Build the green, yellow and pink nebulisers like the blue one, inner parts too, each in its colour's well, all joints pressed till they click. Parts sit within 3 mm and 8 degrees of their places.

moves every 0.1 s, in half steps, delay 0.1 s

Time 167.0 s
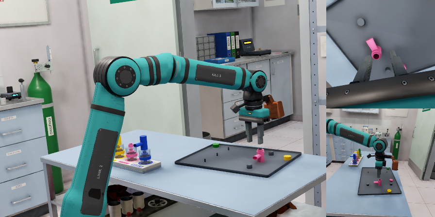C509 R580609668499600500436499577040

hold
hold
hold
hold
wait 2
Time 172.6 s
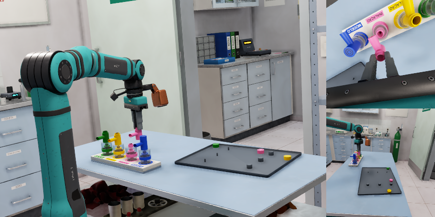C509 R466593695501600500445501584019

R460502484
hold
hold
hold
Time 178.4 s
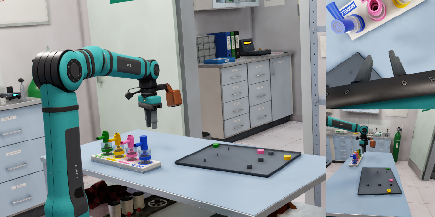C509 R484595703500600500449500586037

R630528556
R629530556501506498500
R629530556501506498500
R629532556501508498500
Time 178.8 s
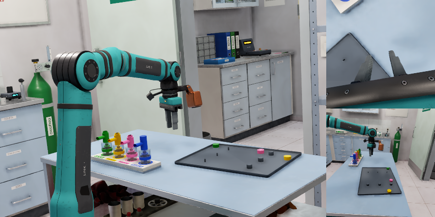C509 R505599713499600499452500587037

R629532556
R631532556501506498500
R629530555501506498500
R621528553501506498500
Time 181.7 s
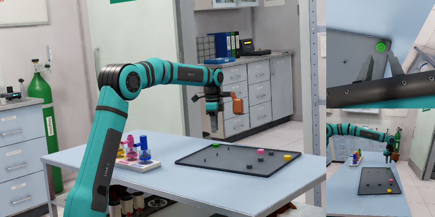C509 R548610732500600500533500594033

R499498498500548500500
hold
hold
R499496498500504500500
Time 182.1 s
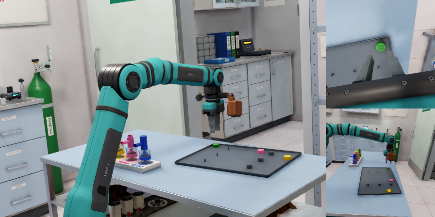C509 R548610731500600500560500580033

hold
hold
hold
R499508498
R498520497
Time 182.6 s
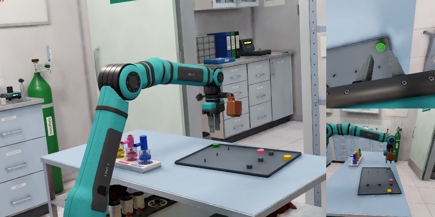C509 R548610731500600500562500579033

R499542496
R500558497
R499566498
R499564498
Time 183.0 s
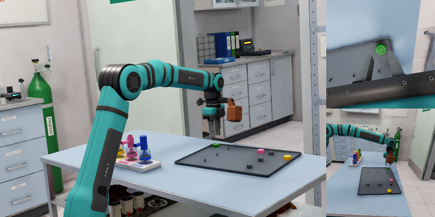C509 R548617731500600500562500579033

R499550498
R499534498
R499518498
hold
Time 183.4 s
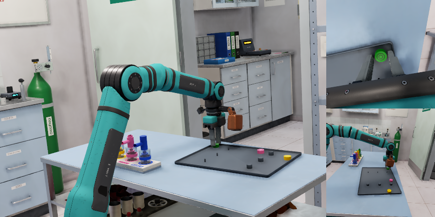C509 R548625731500600500562500579033

hold
hold
hold
R499498498502500499467
hold
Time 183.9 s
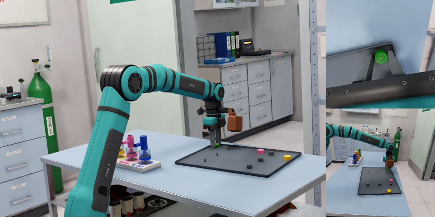C509 R548626731500600500562500579033

hold
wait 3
R500486500
R496472498
R480458490500496500500
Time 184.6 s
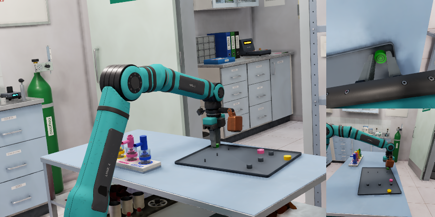C509 R547626731500600500562500579025

R457450480500492500500
R428448469500480500500
R404448462500470500500
R388450457500460500500
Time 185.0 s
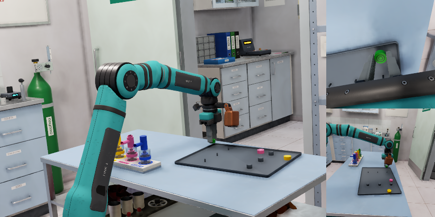C509 R542619729500600500558499581025

R379454457500454500500
R378460460498452501500
R377462463498450501500
R376464467498450501500
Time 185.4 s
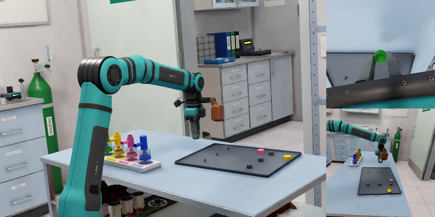C509 R524612723501600501538499593025

R374464470500450500500
R373464473500450502500
R374466477500450502500
R375466480500450502500
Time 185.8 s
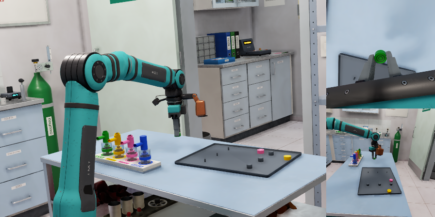C509 R505607718501600500511500599025

R375466483500450500500
R372466489500450500500
R372466492500450500500
R373468497500450502500
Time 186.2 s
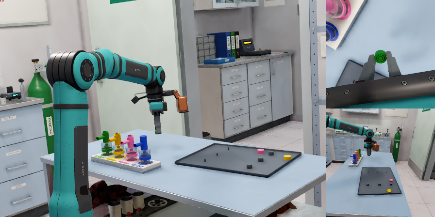C509 R485602716501600500484500599025

R373466499501450502500
R374468502501450503500
R371468506501450503500
R371470510499450502500
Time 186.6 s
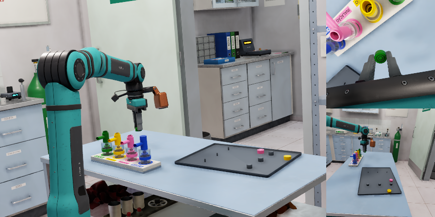C509 R465597716501600500457500590025

R370472514499452502500
R374478517500460500500
R383482519502470501500
R408492516502482501500
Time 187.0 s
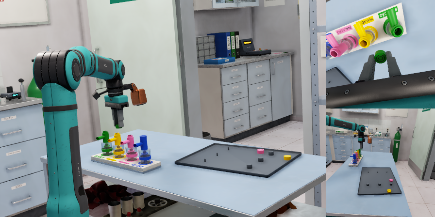C509 R444593718501600500435501576025

R437500512
R466504506
R484504501
hold
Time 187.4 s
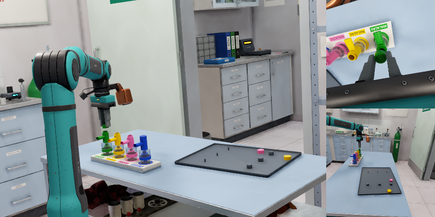C509 R432593720500600500429500571025

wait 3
R500496497
hold
R503494497
hold
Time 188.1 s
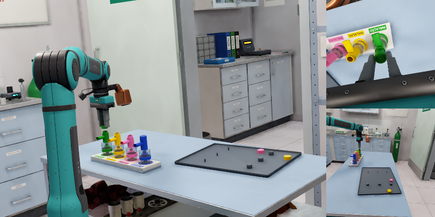C509 R431593721500600500429500571025

hold
R500498497
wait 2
R500506497
R500516497
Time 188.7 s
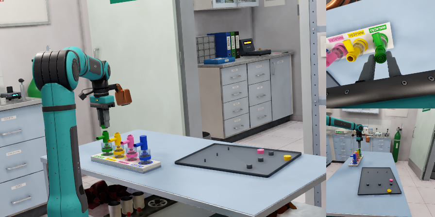C509 R431593721500600500429500571025

R500524497
R500528497
R500530497
R500532497
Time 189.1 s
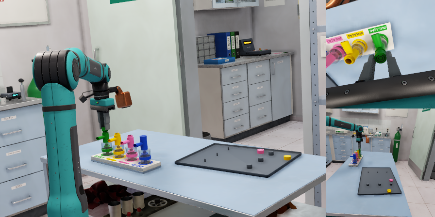C509 R431596721500600500429500571025

R500530497
R500534497
hold
R500532500
